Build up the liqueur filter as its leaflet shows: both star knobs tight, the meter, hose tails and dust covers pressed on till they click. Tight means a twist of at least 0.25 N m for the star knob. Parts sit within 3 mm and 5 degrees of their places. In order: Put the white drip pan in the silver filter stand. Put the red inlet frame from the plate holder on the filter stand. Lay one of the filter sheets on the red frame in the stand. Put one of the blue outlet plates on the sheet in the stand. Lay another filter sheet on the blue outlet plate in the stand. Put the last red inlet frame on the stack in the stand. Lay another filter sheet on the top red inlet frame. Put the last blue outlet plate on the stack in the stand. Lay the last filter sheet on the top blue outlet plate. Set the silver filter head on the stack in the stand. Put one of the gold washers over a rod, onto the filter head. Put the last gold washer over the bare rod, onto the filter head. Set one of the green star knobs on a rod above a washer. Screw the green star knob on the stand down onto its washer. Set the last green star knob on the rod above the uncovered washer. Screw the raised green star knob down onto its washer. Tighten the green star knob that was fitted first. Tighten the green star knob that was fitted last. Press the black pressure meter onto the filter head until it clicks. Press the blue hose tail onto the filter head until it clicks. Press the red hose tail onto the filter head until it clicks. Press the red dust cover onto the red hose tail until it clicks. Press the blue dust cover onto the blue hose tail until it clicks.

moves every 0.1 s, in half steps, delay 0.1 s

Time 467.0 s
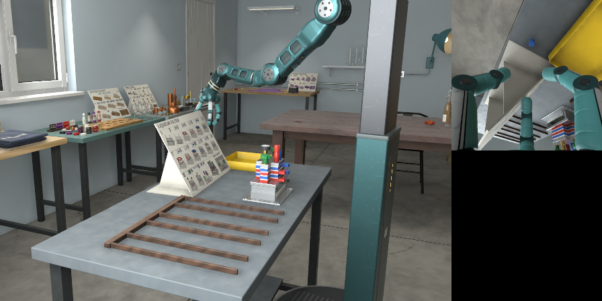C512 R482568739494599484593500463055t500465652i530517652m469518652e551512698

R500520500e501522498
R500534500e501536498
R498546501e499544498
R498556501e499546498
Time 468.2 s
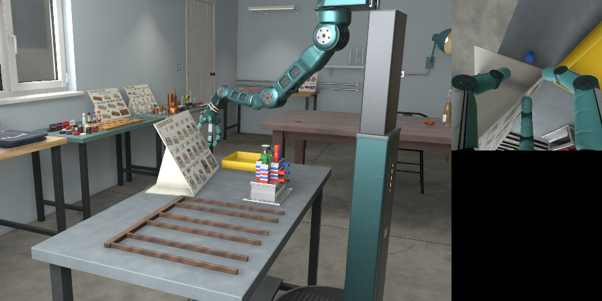C512 R482596739494599484593500463054t500465652i530517652m470517652e551537698

R498542501e501546498
R500534500e501548498
R500526500e501538498
R500512500
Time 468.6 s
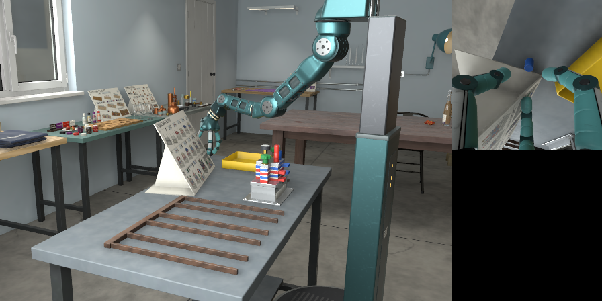C512 R482603739494599484593500463054t500465652i530517652m470517652e551545698

hold
hold
Rm499500500
hold
R501502502
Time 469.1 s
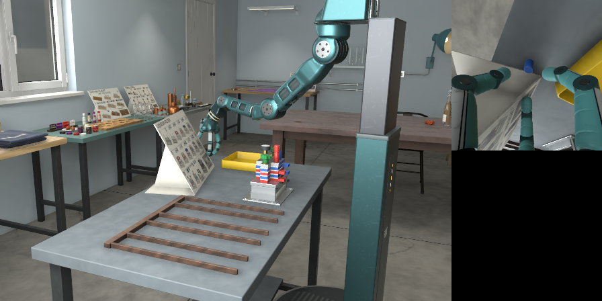C512 R482603739494599484593500462054t500465652i530517652m470518652e551547698

R508504514503500503500
R514506529504500507500
R509512535
R498518532501500504500
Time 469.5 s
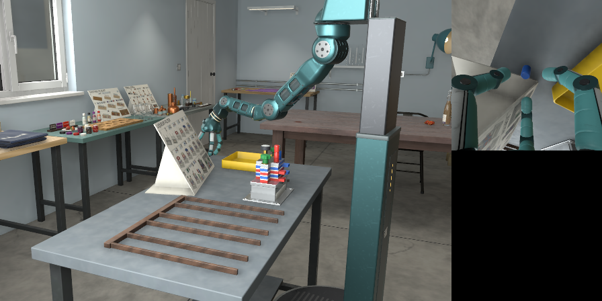C512 R483605744491599486593503463054t500465652i530517652m469518652e553547700

R485518521
R477514508
R481506497
R492502486
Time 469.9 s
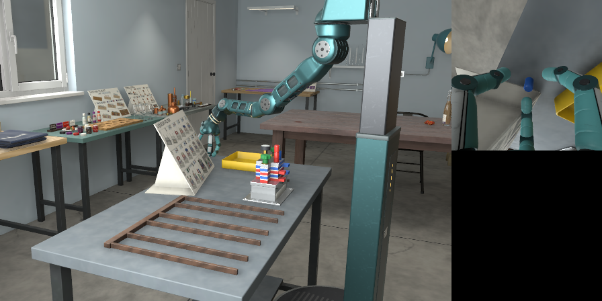C512 R480608747490599486593504463054t500465652i530517652m469518652e550542703

R501500479
R507500480
R509502481
R509502481
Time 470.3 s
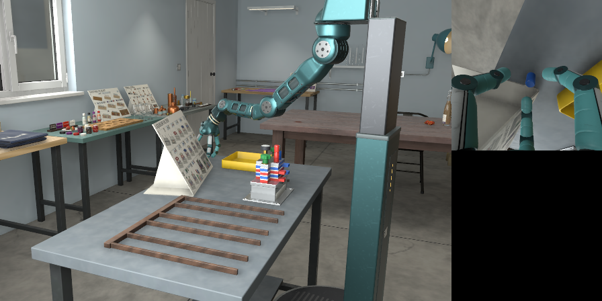C512 R481608743490599486593504463054t500465652i530517652m470517652e551545701

R509502479m499501501
R509500479
R509500479m498501501
R507500481
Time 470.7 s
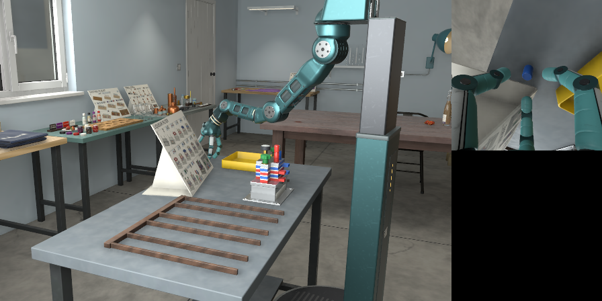C512 R483608739490599486593504463053t500465652i530517652m470517652e554551696

R505500488
hold
hold
Rm498501500
R501500502498500501500t500502500i498499500m502499500
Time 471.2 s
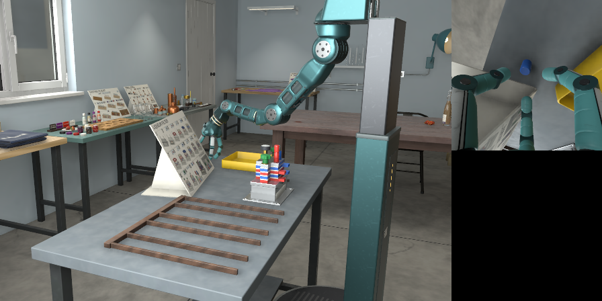C512 R483608737490599486593504463054t500465652i530517652m470517653e555552695

R503492512487498499500t500504500i496498500m504498500
R503484520477498500500t500504500
R503482512471498501500t500504500i496498500m504497500
R502488493469498502500t500504500i496498500m504497500
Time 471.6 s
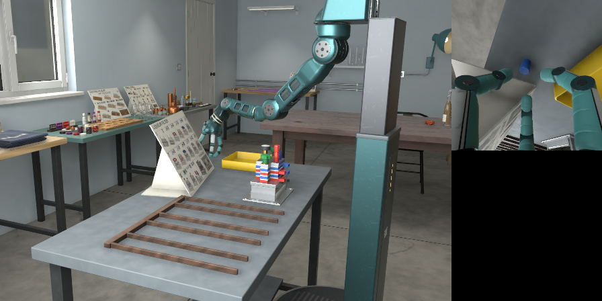C512 R484605739490596472593499464045t500469652i527515652m474515653e553546702

R501490479471498501500t500504500i496498500
R498492469475498500500t500502500i497498499m503498499
R497496466475498500500t500510497i487493495m513492495
R498496468477498500500t500502499i498499499m503498499
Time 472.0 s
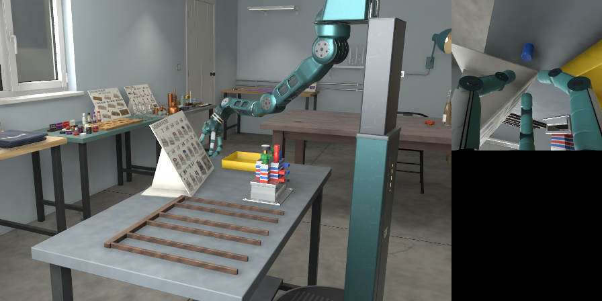C512 R484604734490589456594494465037t500472652i523513652m477513652e552542706

R499498471485500500500t500508497i490494496m510494496
R495498474494500500500t500496502i506503503m494504503
R495500472
R494500470
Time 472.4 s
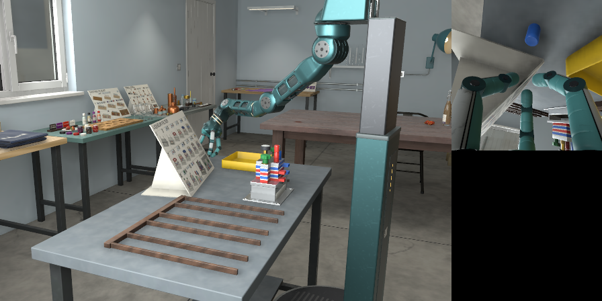C512 R483603728490585448594490467026t500477651i518510650m483510651e551541706

R495500472
R498498476
R506498484
R518498491498500501500
